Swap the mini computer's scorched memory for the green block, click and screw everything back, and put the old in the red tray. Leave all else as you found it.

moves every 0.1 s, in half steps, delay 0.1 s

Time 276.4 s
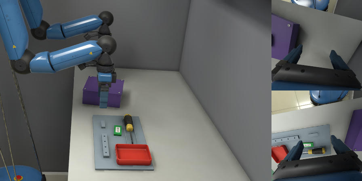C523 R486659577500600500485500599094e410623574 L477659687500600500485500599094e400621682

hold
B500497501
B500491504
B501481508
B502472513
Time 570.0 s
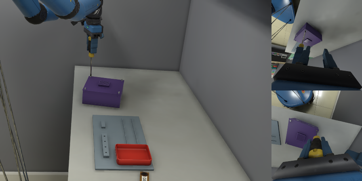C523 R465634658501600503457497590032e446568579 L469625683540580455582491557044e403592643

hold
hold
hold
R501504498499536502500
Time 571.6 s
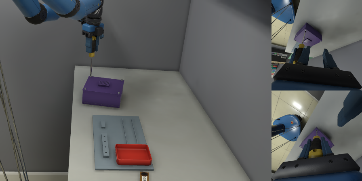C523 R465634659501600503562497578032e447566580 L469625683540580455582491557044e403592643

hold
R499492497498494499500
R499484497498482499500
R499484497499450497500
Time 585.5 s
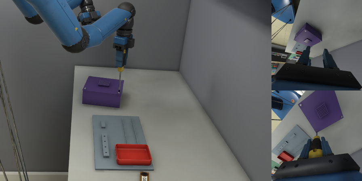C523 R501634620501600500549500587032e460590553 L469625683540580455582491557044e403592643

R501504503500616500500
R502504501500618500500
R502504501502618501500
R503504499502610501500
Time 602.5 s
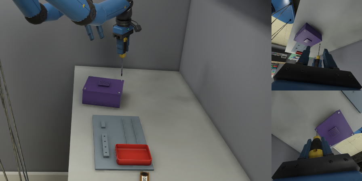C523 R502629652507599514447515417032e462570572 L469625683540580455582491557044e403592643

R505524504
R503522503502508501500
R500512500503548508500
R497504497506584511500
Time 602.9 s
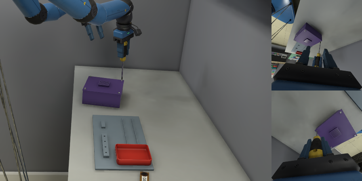C523 R502634653507599514445515418032e463568573 L469625683540580455582491557044e403592643

R497504497505564509500
hold
hold
hold
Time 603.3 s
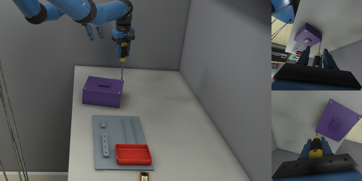C523 R502634652507599515416514448032e463569572 L469625683540580455582491557044e403592643

R498502499503548508500
R496502498507596514500
R494502499508612517500
R494502499508614517500
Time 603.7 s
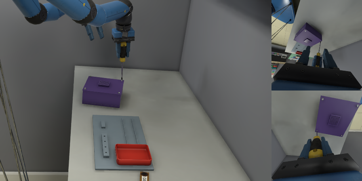C523 R502634652507599515402510481032e463569572 L469625683540580455582491557044e403592643

R496502500507614518500
R495502502507612518500
R495502502507612518500
R495502502508612517500
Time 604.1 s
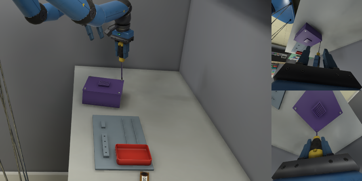C523 R501634652507599514422497562032e462569572 L469625683540580455582491557044e403592643

R497502503510614517500
R496502505509614519500
R498502506507614518500
R498502506507612518500
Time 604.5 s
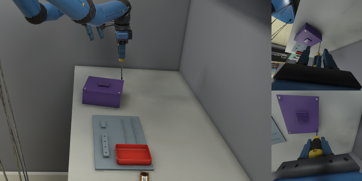C523 R501634653507599514497486599032e462568573 L469625683540580455582491557044e403592643

R500502504510612517500
R500502504510614517500
R501502503510614517500
R503502503510612517500
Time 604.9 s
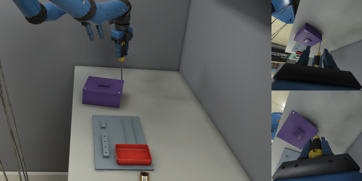C523 R501634654507599514575485565032e462566574 L469625683540580455582491557044e403592643

R503502503509612519500
R503500503508604517500
R500492500505560509500
R498482499501506503500
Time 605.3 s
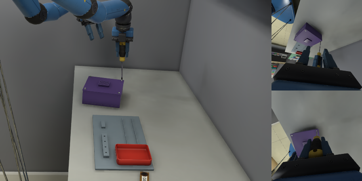C523 R502634654507599514599495487032e463565575 L469625683540580455582491557044e403592643

R496482498498450495500
R496490498495408487500
R494498498494392484500
R494498498494390484500
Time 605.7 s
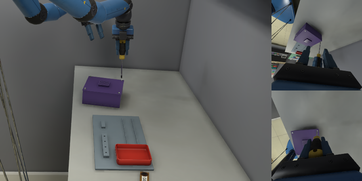C523 R501631654506599514598491517032e463567574 L469625684540580455582491557044e403592643

R497500497492390483500
R497500497492388483500
R497500497492388483500
R498500495494388484500
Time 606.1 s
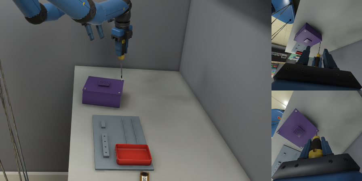C523 R500631653507599514551484585032e462568573 L469625683540580455582491557044e403592643

R501500494493390486500
R501500494492390483500
R502498496492388483500
R502500496492388483500
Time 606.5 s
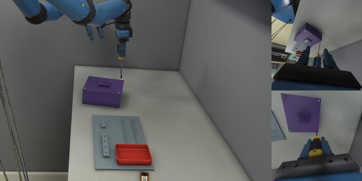C523 R500632652506599514469488594032e462570572 L469625683540580455582491557044e403592643

R503498497494390484500
R503500497494390484500
R505498498492388483500
R504498500492388483500
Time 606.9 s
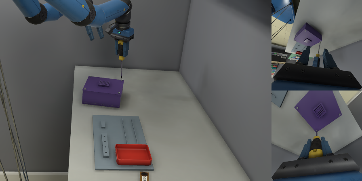C523 R501632652506599514408500539032e462571571 L469625683540580455582491557044e403592643

R504498500494388484500
R504498500494390484500
R504498502492390483500
R501498503492388483500
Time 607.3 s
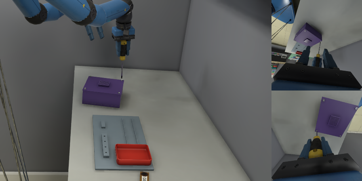C523 R502632652506599515411512457032e463570572 L469625683540580455582491557044e403592643

R501498503494388484500
R501500503494396484500
R501508503496430489500
R500516504
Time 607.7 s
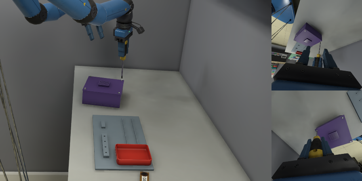C523 R502632653507599514473516405032e463568573 L469625683540580455582491557044e403592643

R500512500502536505500
R499504497505590513500
R497502497508610517500
R497502497508614517500
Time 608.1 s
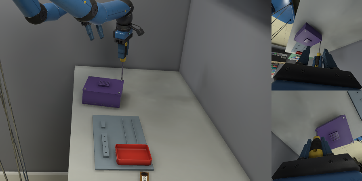C523 R502634653506599514454515413032e463567573 L469625683540580455582491557044e403592643

R495502496508614517500
R494502498508614517500
R494502499508614517500
R494502499507614518500
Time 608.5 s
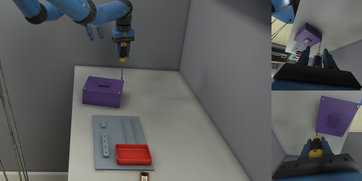C523 R502634652507599515402510480032e462569572 L469625683540580455582491557044e403592643

R496502500507612518500
R495502502507612518500
R495502502507614518500
R495502502509614519500
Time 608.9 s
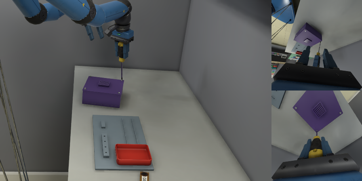C523 R501634652507599514421497561032e462569572 L469625683540580455582491557044e403592643

R497502503510614517500
R496502505507614518500
R498502506507614518500
R498502506509614519500
